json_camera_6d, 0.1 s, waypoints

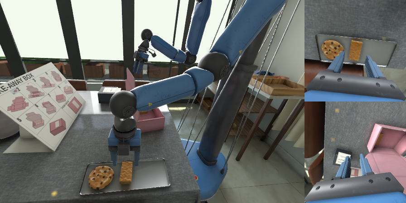R -100 -196 908, -31 91 28, 62 41 -67, 30. L -90 203 480, -7 87 48, 100 3 8, 63. Base. Camera 489, 7 -87 -48
{"right": {"position": [-0.100, -0.196, 0.908], "rotation": [0.725, 0.032, 0.688, 0.618, 0.413, -0.669], "gripper": 0.030}, "left": {"position": [-0.090, 0.203, 0.480], "rotation": [-0.052, -0.484, 0.874, 0.997, 0.032, 0.077], "gripper": 0.063}, "base": [0.000, 0.000, 0.000]}

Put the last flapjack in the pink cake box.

{"right": {"position": [-0.100, -0.196, 0.908], "rotation": [0.734, 0.038, 0.678, 0.605, 0.417, -0.678], "gripper": 0.030}, "left": {"position": [-0.092, 0.234, 0.497], "rotation": [-0.051, -0.488, 0.872, 0.997, 0.031, 0.076], "gripper": 0.063}, "base": [0.000, 0.000, 0.000]}
